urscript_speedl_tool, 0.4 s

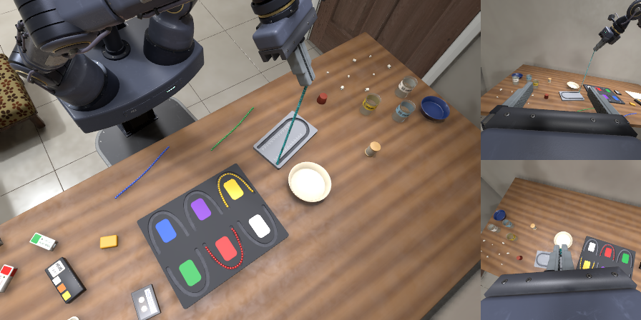R 139 412 372, 51 81 -31, -52 0 -85, 4. L 101 497 844, 51 7 -86, -85 -12 -51, 110. Camera 775, 5 89 44, 100 -6 0

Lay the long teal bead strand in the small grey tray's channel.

speedl(in_tool([0.003, -0.022, 0.006, 0.00, 0.00, 0.00]), a=5) # right
rq_move(255) # right
speedl(in_tool([0.000, 0.000, 0.000, 0.00, 0.00, 0.00]), a=5) # left
rq_move(0) # left
